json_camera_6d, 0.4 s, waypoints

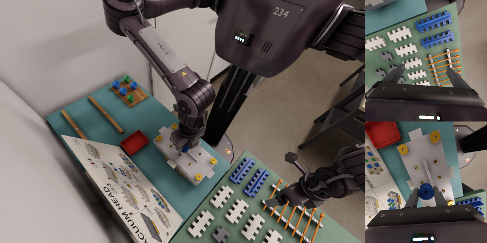R 8 97 635, -10 55 83, 84 -40 36, 38. L 332 246 547, -10 55 83, 92 -28 29, 110. Base. Camera 740, 9 -55 -83
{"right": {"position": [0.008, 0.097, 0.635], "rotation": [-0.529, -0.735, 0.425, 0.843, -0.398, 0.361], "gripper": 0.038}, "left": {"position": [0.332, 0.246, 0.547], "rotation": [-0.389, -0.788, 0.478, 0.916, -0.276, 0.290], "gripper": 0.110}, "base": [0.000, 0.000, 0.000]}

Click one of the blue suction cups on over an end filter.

{"right": {"position": [0.035, 0.138, 0.617], "rotation": [-0.530, -0.731, 0.430, 0.843, -0.398, 0.362], "gripper": 0.000}, "left": {"position": [0.331, 0.246, 0.547], "rotation": [-0.388, -0.788, 0.478, 0.917, -0.276, 0.289], "gripper": 0.110}, "base": [0.000, 0.000, 0.000]}
